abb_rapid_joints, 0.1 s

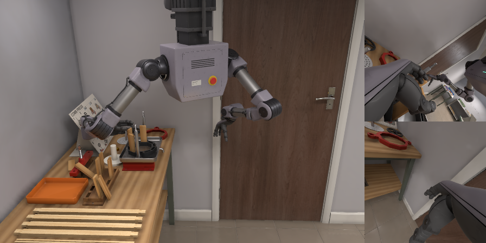R joints -57 12 136 10 -46 8, 162 -270 31, -9 14 -99, 100 2 -9, 96, tips 15 -12 123, 26 105 124, 5 106 125, -16 106 122, -40 102 103. L joints -8 46 89 136 -101 -7, 254 289 187, -74 -67 4, -67 74 1, 54, tips 15 -12 124, 24 -81 125, 5 -81 126, -11 -40 66, -27 -38 59. Torso joints 671. Base. Camera -1310 704 815, 84 -40 -36, -44 -90 -3
T_ROB_R: MoveAbsJ [-57.3,11.5,136.1,9.8,-45.6,8.5], vmax, fine, tool0;
T_ROB_R: g_MoveTo 96.0;
T_ROB_R: Set_thumb [15.0,-12.1,123.1];
T_ROB_R: Set_index [25.9,105.4,124.4];
T_ROB_R: Set_middle [5.0,106.3,125.3];
T_ROB_R: Set_ring [-16.1,106.2,121.7];
T_ROB_R: Set_little [-39.7,102.0,103.2];
T_ROB_L: MoveAbsJ [-8.3,46.5,89.5,136.2,-101.4,-7.0], vmax, fine, tool0;
T_ROB_L: g_MoveTo 54.3;
T_ROB_L: Set_thumb [14.8,-11.9,124.3];
T_ROB_L: Set_index [23.6,-81.5,125.3];
T_ROB_L: Set_middle [5.0,-80.9,125.5];
T_ROB_L: Set_ring [-11.3,-40.3,65.9];
T_ROB_L: Set_little [-27.1,-37.7,59.3];
Set_torso [671.1];
Set_base [0.0,0.0,0.0];

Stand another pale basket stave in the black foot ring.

T_ROB_R: MoveAbsJ [-57.2,11.3,136.1,9.8,-45.7,8.3], vmax, fine, tool0;
T_ROB_R: Set_thumb [15.0,-12.0,123.1];
T_ROB_R: Set_ring [-16.1,106.2,121.8];
T_ROB_L: MoveAbsJ [-9.2,49.0,91.3,136.4,-98.4,-6.1], vmax, fine, tool0;
T_ROB_L: g_MoveTo 44.8;
T_ROB_L: Set_thumb [14.8,-17.0,124.3];
T_ROB_L: Set_index [23.6,-76.5,125.3];
T_ROB_L: Set_middle [5.0,-75.8,125.5];
T_ROB_L: Set_ring [-11.4,-40.4,65.7];
T_ROB_L: Set_little [-27.3,-37.6,59.4];
Set_base [0.0,-0.2,0.0];
